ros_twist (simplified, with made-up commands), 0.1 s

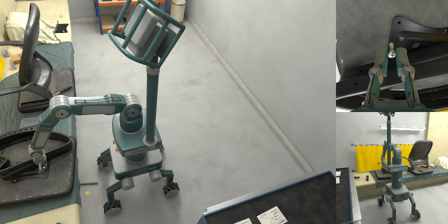R 600 34 223, 11 -1 -99, 99 9 11, 10. Base. Camera 170 864 1569, -27 -60 -75, -94 32 9

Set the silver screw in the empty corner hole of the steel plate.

twist: {linear: {x: 0.122, y: -0.015, z: -0.102}, angular: {x: 0.02, y: 0.27, z: -0.20}}
gripper: {position: 0.007}
cmd_vel: {linear: {x: 0.000, y: 0.000}, angular: {z: 0.00}}
